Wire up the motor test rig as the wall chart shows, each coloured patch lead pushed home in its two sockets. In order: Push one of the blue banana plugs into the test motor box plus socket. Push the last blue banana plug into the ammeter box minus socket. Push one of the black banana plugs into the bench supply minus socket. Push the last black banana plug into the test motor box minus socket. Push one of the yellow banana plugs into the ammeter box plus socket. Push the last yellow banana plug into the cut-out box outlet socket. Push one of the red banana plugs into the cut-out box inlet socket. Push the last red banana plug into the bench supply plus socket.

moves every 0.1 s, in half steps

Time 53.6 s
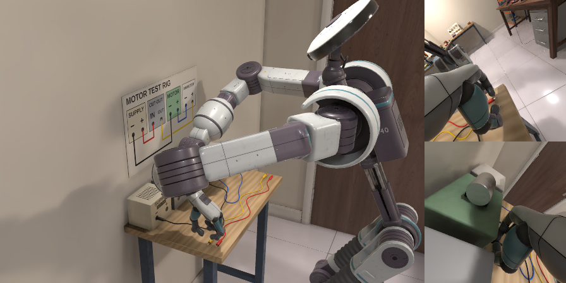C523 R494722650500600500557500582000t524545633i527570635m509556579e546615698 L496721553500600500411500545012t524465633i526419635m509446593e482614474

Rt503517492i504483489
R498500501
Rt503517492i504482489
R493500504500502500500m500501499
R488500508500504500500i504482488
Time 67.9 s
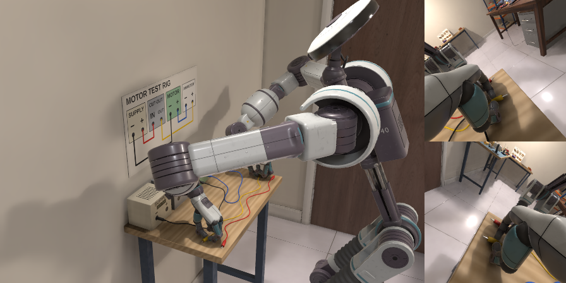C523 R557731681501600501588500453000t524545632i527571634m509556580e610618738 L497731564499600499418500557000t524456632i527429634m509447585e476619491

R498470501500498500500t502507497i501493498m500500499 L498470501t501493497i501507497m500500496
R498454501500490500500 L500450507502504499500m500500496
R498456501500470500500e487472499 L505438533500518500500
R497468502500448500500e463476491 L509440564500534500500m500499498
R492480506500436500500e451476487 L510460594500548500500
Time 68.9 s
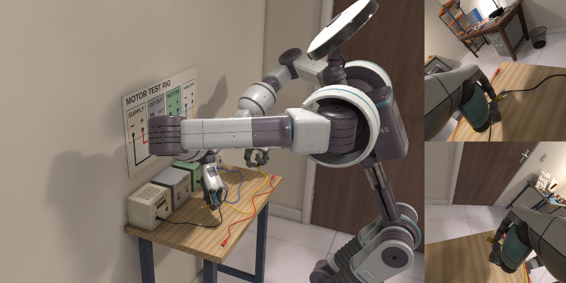C523 R554718684500600500593500537000t525545632i527571635m509555579e598608735 L500716596499600499453501588000t524456632i527430634m509445579e469613526

R487492506503432501500t500508497i501492496e474478491 L503500519
R484494508503432501500e477474491
R481496511500434500500e487476494
R477496513500438500500e492480496 L500500500
R474498515501460502500e492486496
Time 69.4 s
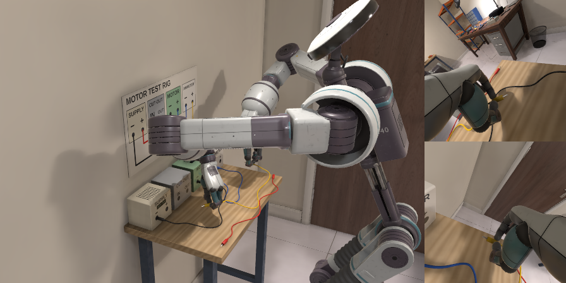C523 R549716687500600500557500582000t524546633i527571635m509555579e594602733 L500716597499600499453500588000t524456632i527430634m509444579e469613528

R472498516501484502500
R481498511
R492498506
hold
hold
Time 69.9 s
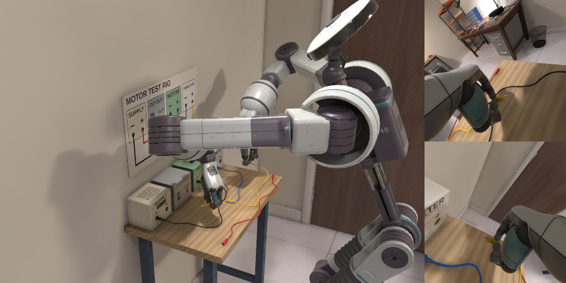C523 R546716688500600501555500583000t524546633i527571635m509556579e594601733 L500716597499600500453500588000t524456632i527430634m509444579e469613528

R484508508
R465516519
R444522528
R434524534501502502500
R436520533e466506485
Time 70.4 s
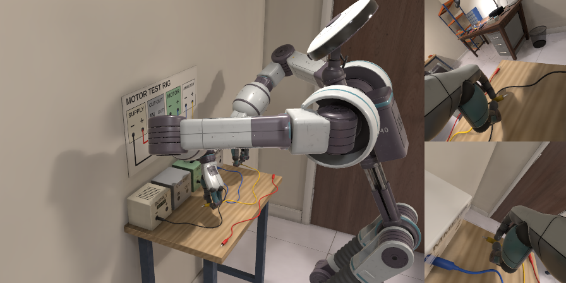C523 R534721695500600501556499583000t524546633i527571635m509556579e589603731 L500716597499600500453500588000t524456632i527430634m509444579e469613528

R445514529501502502500
R460504522t501507497
R476502514
R488500508
R497500502
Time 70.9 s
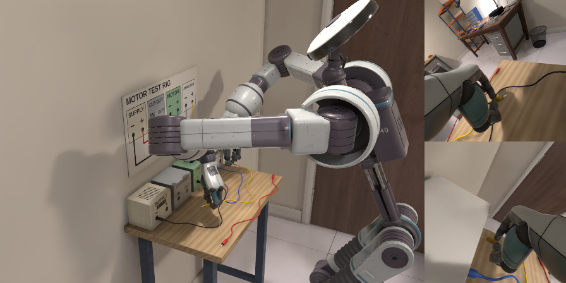C523 R526722699500600501557499582000t524546633i527571635m509556579e585604729 L500716597499600500453500588000t524456632i527430634m509444579e469613528

hold
hold
R489500505
R479500509
R478500510
R484500508
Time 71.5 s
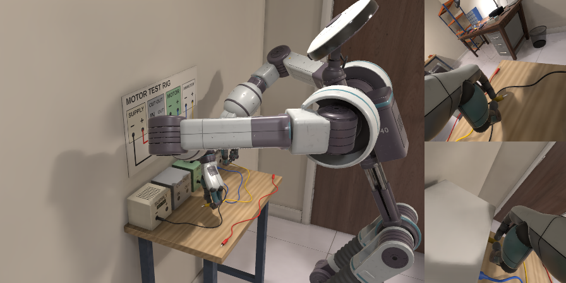C523 R523722700499600501556499583000t524546633i527571635m509556579e584604729 L500716597499600500453500588000t524456632i527430634m509444579e469613528

R488500508 Lt502493498i502507496
R492500506
hold
hold
Rt501506498i502491495
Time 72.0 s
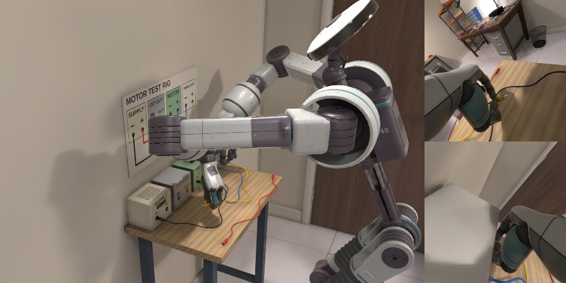C523 R521722701499600501556499583000t524546633i527571635m509556579e583604728 L500716597499600500453500588000t524455633i528430634m509444579e469613528

hold
Rt501508497i502490494
Rt502514493i503485490m500500501
R497500499t503517491i504482488
hold
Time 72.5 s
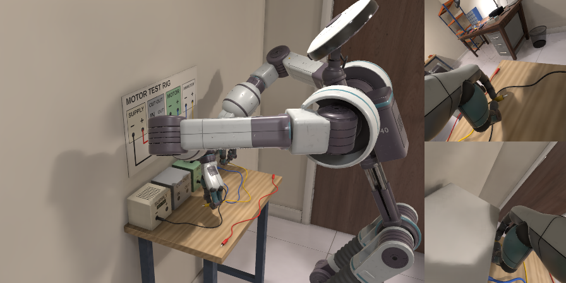C523 R521722701499600501556499583000t524546633i528570635m509555579e583604728 L500716597499600500453500588000t524455633i528430634m509444579e469613528

Rt503518492m500500499
R495500503500504500500i504481488
R487500506500506500500
R481500511500506500500
R477500513500506500500
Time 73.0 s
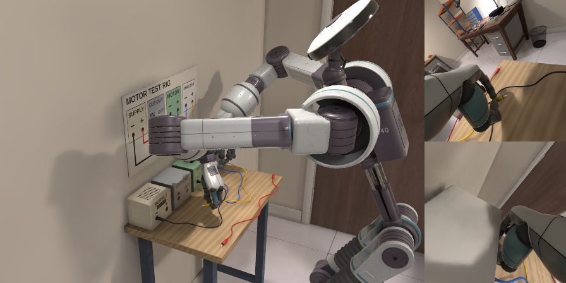C523 R519722702499600501559499581000t524547634i527571636m509555578e582604728 L500716597499600500453500588000t524455633i528430634m509444579e469613528

R474500512500504500500
R474500512
R479500512t505517489i504481488
hold
hold
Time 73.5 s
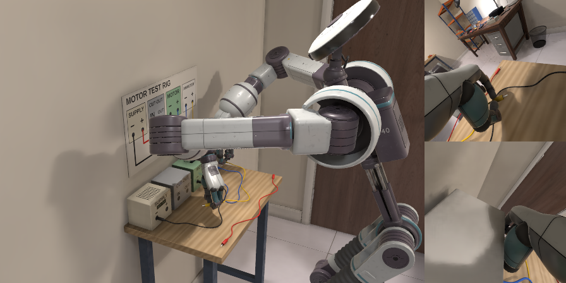C523 R517722703498600502560500580000t519548633i527571636m509555578e581605727 L501716597499600500453500588000t524455633i528430634m509444579e469613528

hold
R489500505
R495500503
R500500500
R503500498e496494498
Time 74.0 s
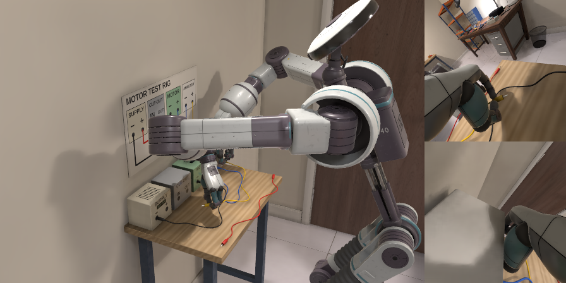C523 R517722703498600502560500580000t520547633i527571636m509555578e581605728 L500716597499600500453500588000t524455633i528430634m509444579e469613528

R503500498
hold
hold
hold
hold
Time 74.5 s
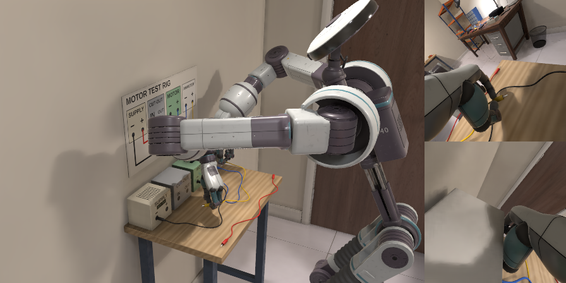C523 R518722703499600501560500580000t521547633i527570636m509555578e581604727 L500716597499600500453500588000t524455633i528430634m509444579e469613528

hold
R502500499
hold
hold
Rt502509496i502491495
Rt499500500i500499500
